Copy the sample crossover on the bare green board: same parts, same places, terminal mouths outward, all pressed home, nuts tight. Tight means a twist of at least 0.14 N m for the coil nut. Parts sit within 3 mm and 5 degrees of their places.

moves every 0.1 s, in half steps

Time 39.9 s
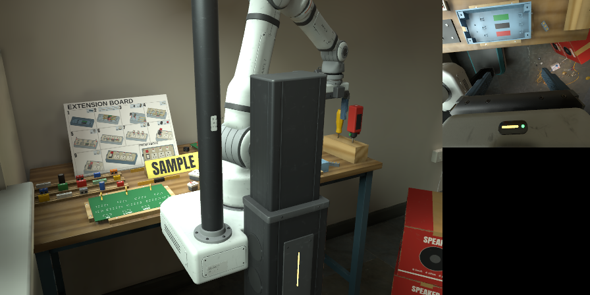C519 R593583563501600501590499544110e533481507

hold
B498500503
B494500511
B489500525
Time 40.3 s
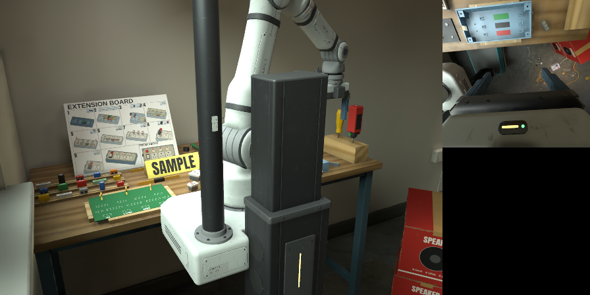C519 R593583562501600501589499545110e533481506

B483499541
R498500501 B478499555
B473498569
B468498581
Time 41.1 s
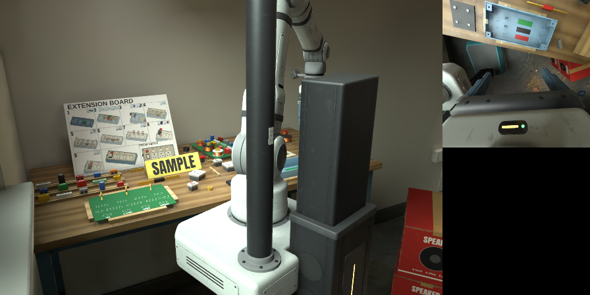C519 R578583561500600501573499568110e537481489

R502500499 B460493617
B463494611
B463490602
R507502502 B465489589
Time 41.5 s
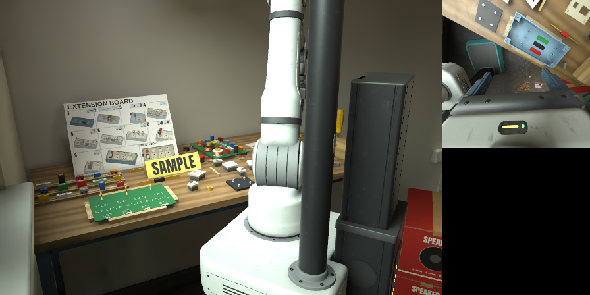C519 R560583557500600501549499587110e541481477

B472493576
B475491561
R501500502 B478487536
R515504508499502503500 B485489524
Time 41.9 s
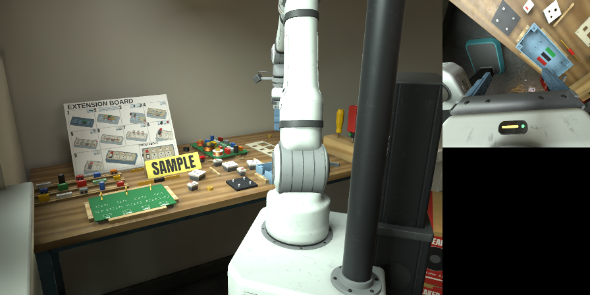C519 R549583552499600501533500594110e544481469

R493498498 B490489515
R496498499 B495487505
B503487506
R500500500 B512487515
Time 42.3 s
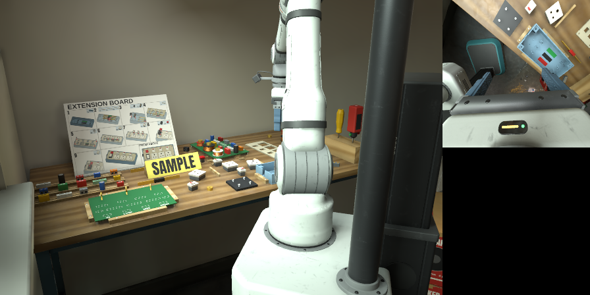C519 R549583551499600501533499594110e545481469

B522489534
B531490555
R496500501 B538492575
R496500499 B545494592
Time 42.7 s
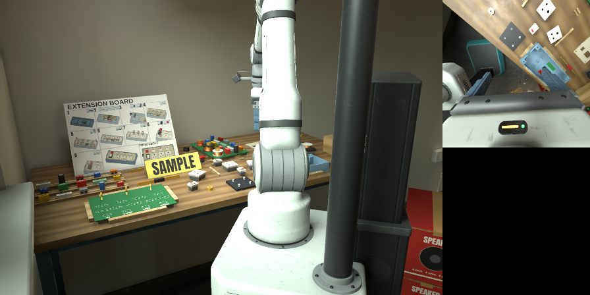C519 R529583555499600501528499596110e533481472

R496500499 B550496606
B554498616
B555500622
R500500500 B556502625
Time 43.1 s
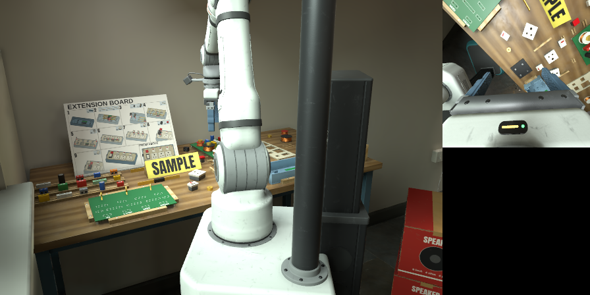C519 R493583555499600501513500599110e507481473

B555504625
B552505620
R504500501500498500500 B549508610
B543509594
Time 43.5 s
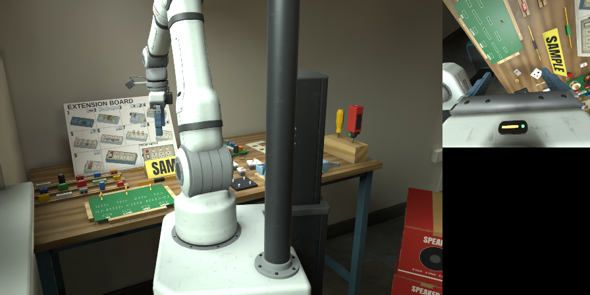C519 R444583544500600501488499599110e480481469

B533507575
R509502508 B524509554
R505500503500502500500 B516512525
hold
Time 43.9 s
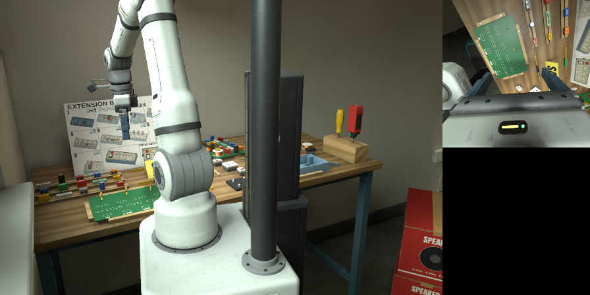C519 R422583536500600501476499597110e465481465

R506500506
hold
hold
hold
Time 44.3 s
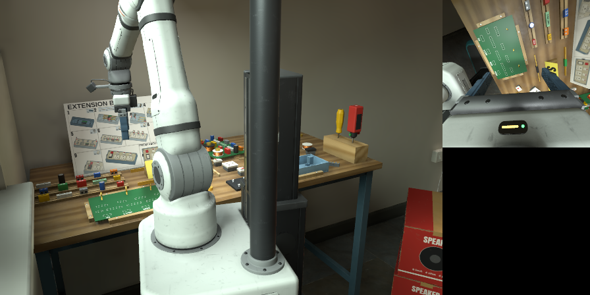C519 R422583536500600501476499597110e465481465

hold
hold
hold
hold
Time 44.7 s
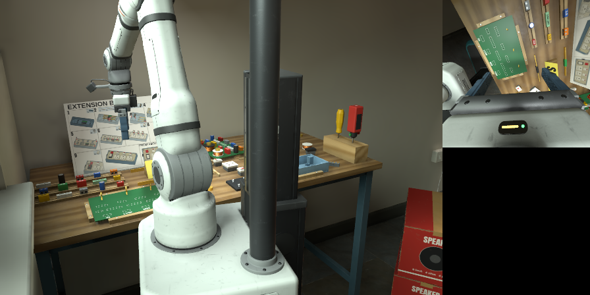C519 R422583536500600501476499597110e464481465

R491506499 B500500500
R479516498500498500500
R453530498500494500500
R439542499500492500500
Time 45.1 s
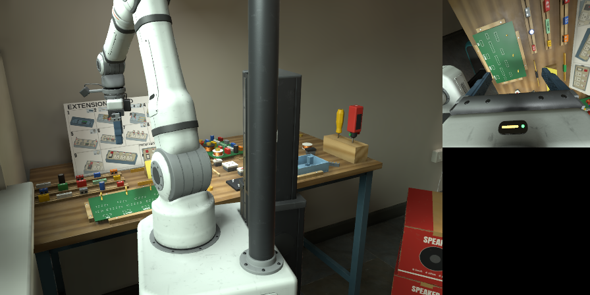C519 R416587536500600501474499596110e461482467

R425554496500492500500
R414560494500492500460
R410562495500490500460
R411562497500490500460
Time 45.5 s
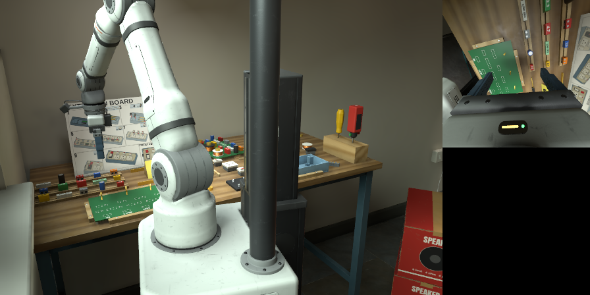C519 R398600535500600500468500595100e450488475

R411562497500490500460
R413562496501492502460
R413562496501492502460
R412562494498490501460
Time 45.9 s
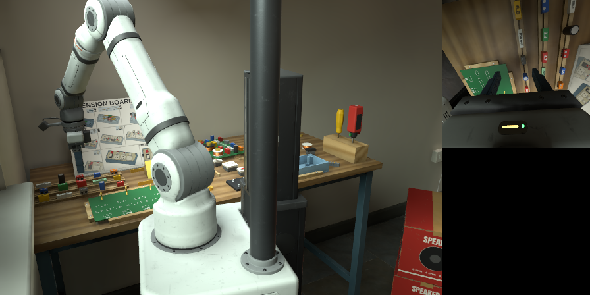C519 R380613534501600500462500592064e435497482

R417560495498490501460
R427558496501492502467
R447552498501494502500
R466546498501496502500
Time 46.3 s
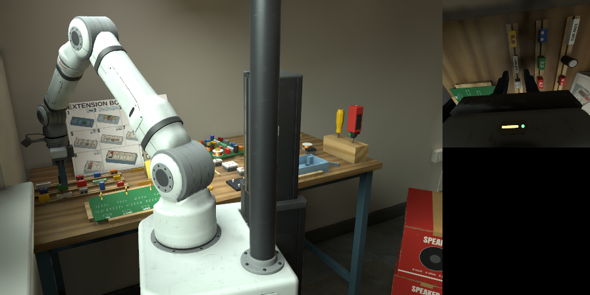C519 R366624534501600500456500590028e423507487

R484532501
R494520500
R500510500
hold
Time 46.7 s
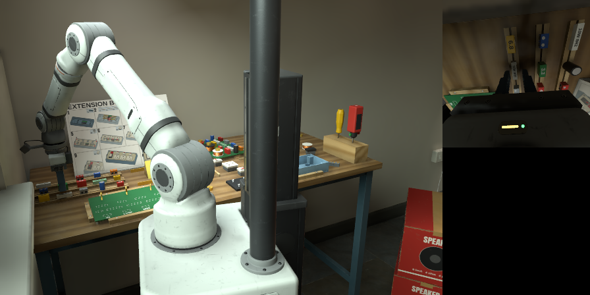C519 R365629534500600500456500590026e420511488

hold
R500500500
hold
hold
hold
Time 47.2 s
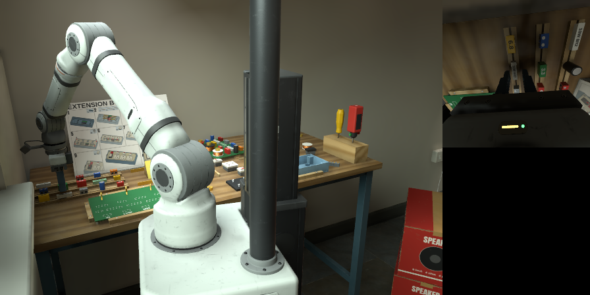C519 R365629534500600500456500590026e420511488

R501506497
R503514495
R505522494
R503526497500498500500
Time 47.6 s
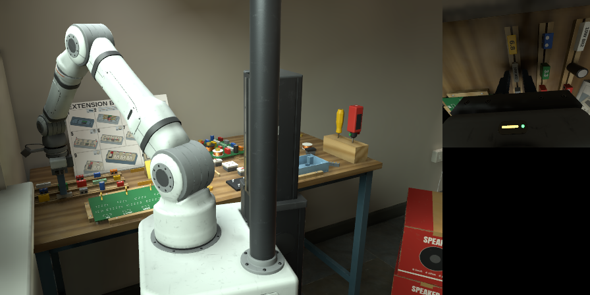C519 R365632533500600500456500590026e420511489

R502524499
R500516500
R500506500
hold
R500500500500500500474
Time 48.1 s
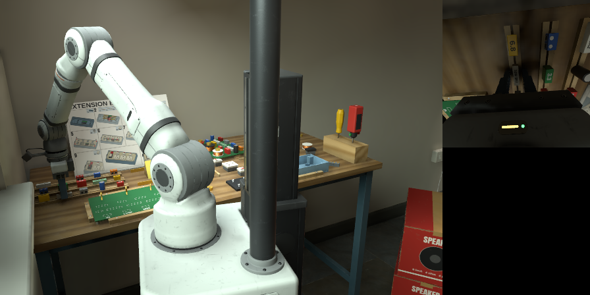C519 R365635533500600500455500590026e418513490

hold
hold
hold
hold
hold
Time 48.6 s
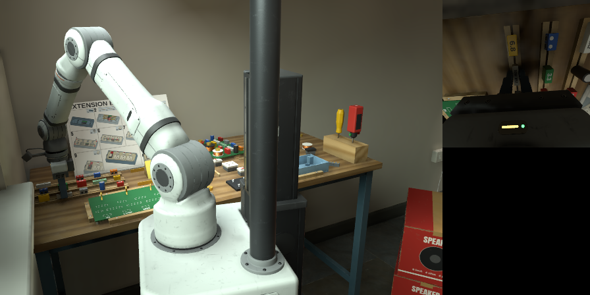C519 R365635533500600500455500590012e418513490

hold
hold
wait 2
R500486500
R502472499
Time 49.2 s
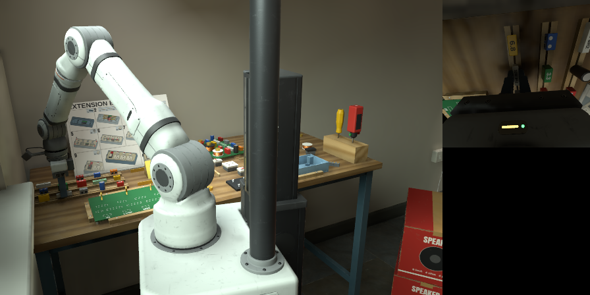C519 R365633533500600500456500590011e419513490

R502452499
R506442498
R525444488
R552460473
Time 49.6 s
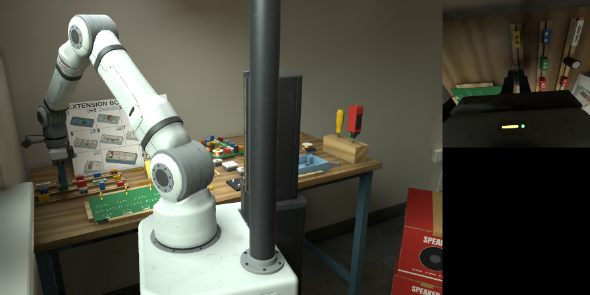C519 R367624532500600500455500590011e423506486

R576478463
R593490456
R600496451
R601498449
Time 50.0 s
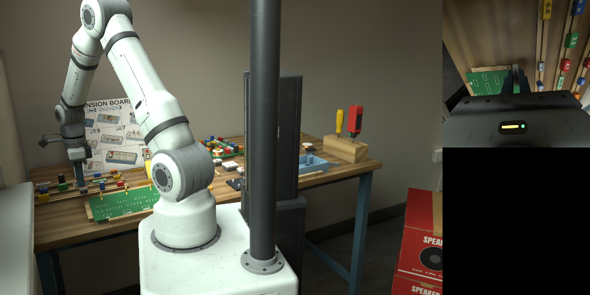C519 R388621522499600500456500590011e435496480

R601500449
R600502451
R594506453
R583514457
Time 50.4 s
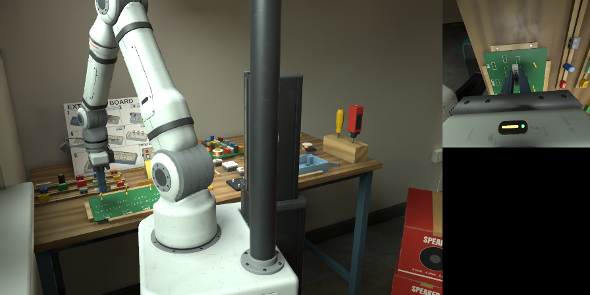C519 R408622511500600500456500590011e446488473

R559526469
R536536482
R517532493
R506520498
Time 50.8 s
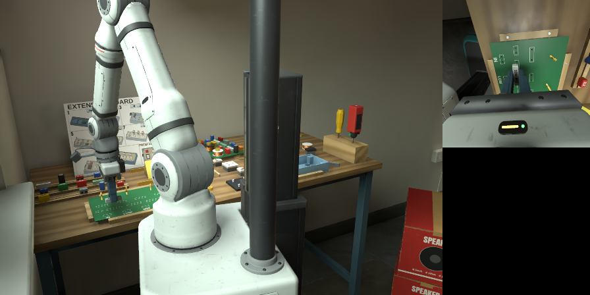C519 R415628508500600500455500590011e447488474

R500510500
hold
R500504500
hold
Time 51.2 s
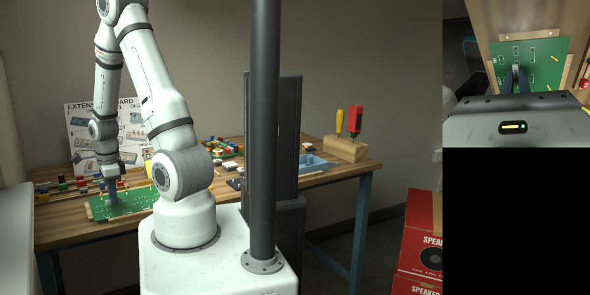C519 R415629508500600500456500590011e446489475

R500500500
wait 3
R500502500
R498506501
R497510503
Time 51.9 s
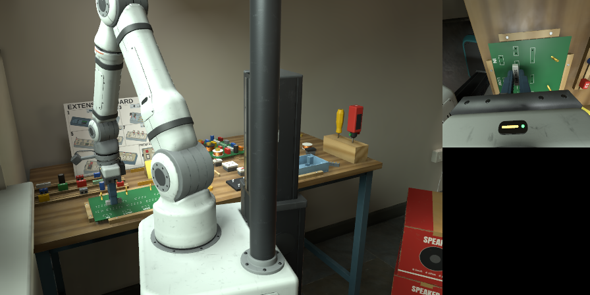C519 R415630508500600500456500590011e445489476

R495510504
R497510503
R500512500
R500512500
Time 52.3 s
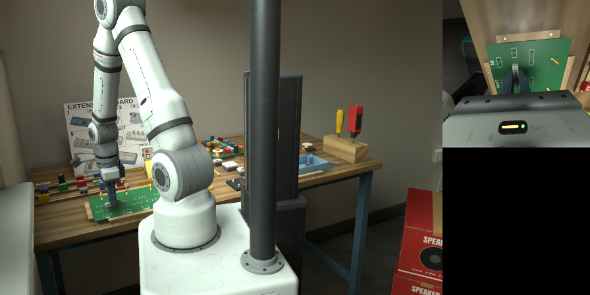C519 R414632509500600500456500590011e443491478

R500512500
R500514500
R500516500500500500500
R500518500
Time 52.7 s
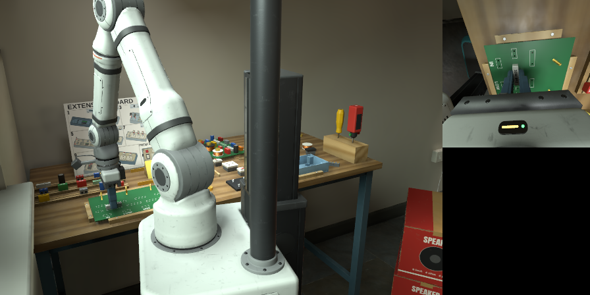C519 R414634509500600500456500590011e442492479

R500512500
R500500500
hold
hold
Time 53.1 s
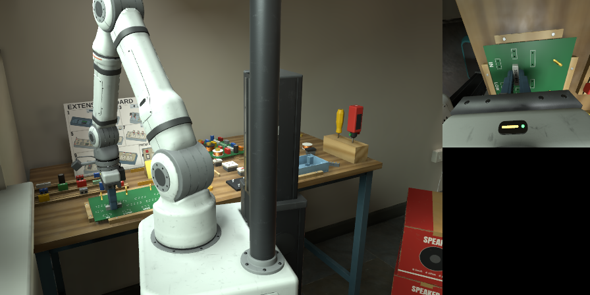C519 R414634509500600500456500590011e442492479

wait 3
R500500500500500500510
R500500500500500500509
hold
hold
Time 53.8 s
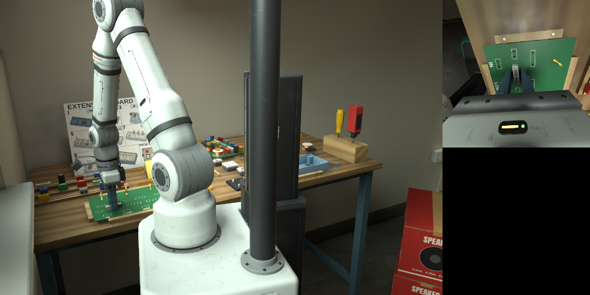C519 R414634509500600500456500590021e442492479

hold
R500490500
R500478500
R497462505
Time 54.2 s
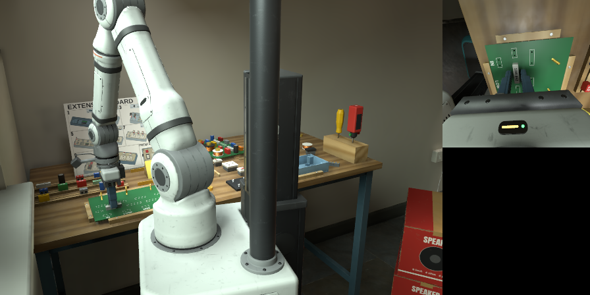C519 R414631509500600500456500590020e443491478

R495452510
R482456535
R468470563500500500506
R454486586
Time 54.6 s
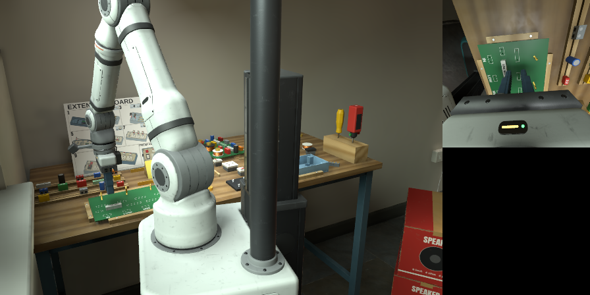C519 R409623518500600500456500590022e446489476

R450496594
R448500594
R447500597
R447500599
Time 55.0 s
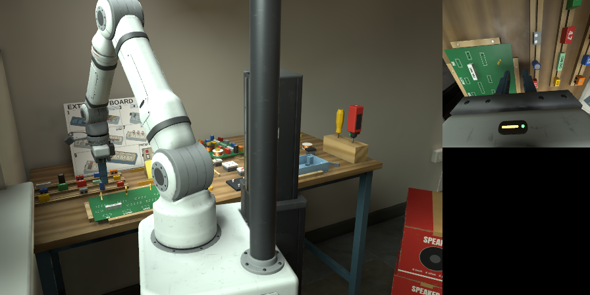C519 R399623538500600500456500590026e440496487

R449500596
R451504591
R454510586
R464522566
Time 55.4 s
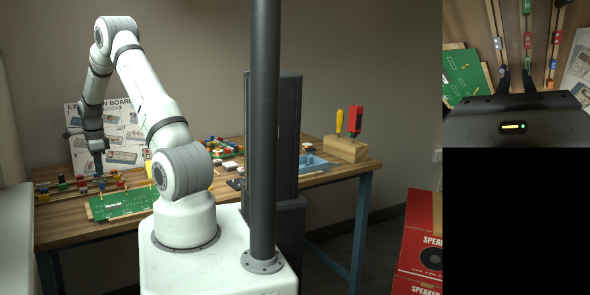C519 R389624557500600500456500590026e434507498

R477532545
R488528523
R494520508
R498512501
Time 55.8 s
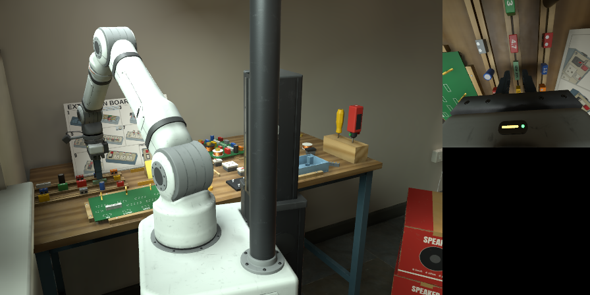C519 R386629561500600500456500590026e431514503

hold
R502502499
hold
R500500500
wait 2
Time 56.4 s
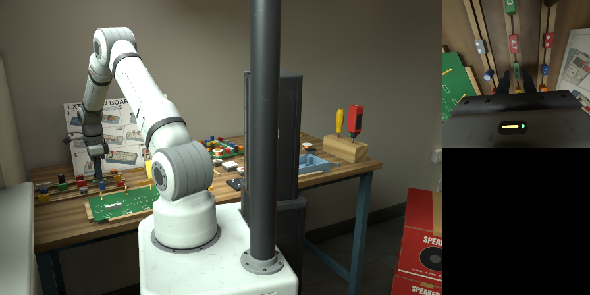C519 R386630561500600500456500590026e431514503

hold
R501510502
R499520503
R499522503
R498518501
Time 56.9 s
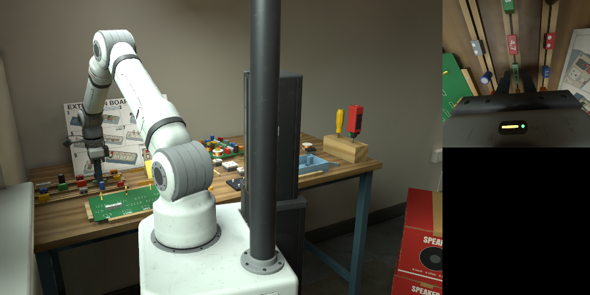C519 R386633561500600500456500590026e430516504

R500510500
hold
hold
R500500500500500500474
R500500500
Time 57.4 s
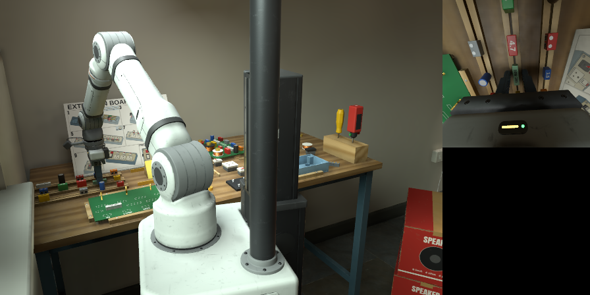C519 R386635561500600500456500590026e430517504

hold
hold
hold
hold
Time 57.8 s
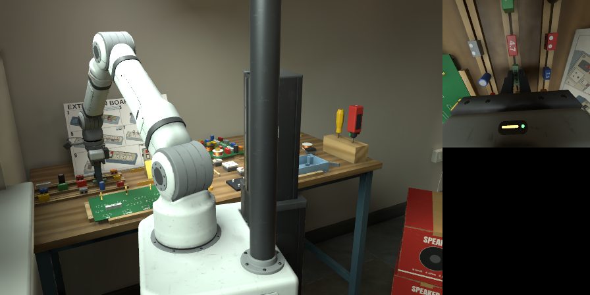C519 R386635561500600500456500590011e430517504

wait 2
R500488500
R500474500
R502454499
R503442497
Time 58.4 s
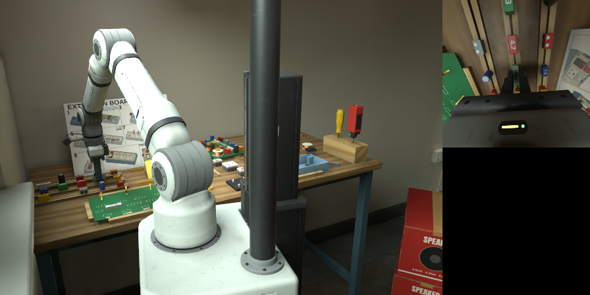C519 R386630561500600500456500590011e431514503

R517444482
R534458462
R555476441
R569490428
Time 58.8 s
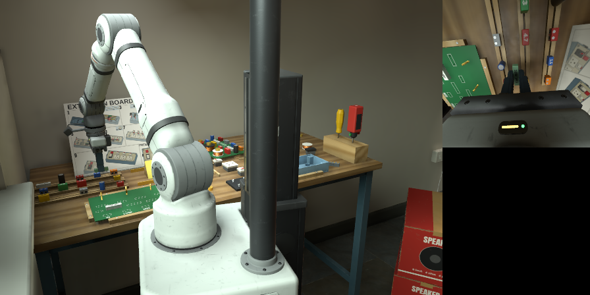C519 R391621556500600501456499590011e437504496

R576496421497500499500
R575498419
R573498420
R573500420
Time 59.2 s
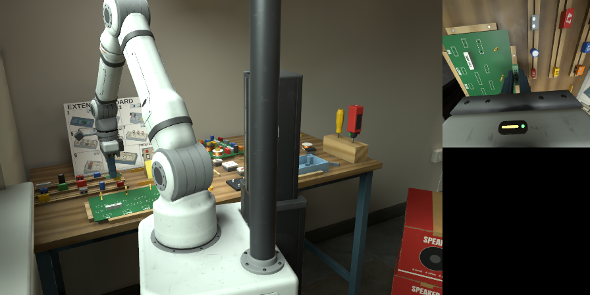C519 R408621537500600500456500590011e446494486

R575500419
R574502422
R567508428
R556518438
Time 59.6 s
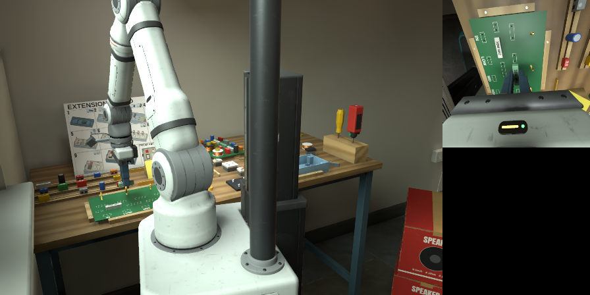C519 R423621521500600500456500590011e454487477

R537532459
R519540479
R506534494
R502520499
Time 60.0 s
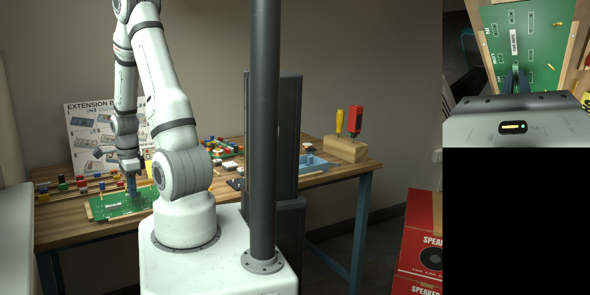C519 R428629515500600499456501590011e453488479

R500510500
hold
hold
R500500500
hold
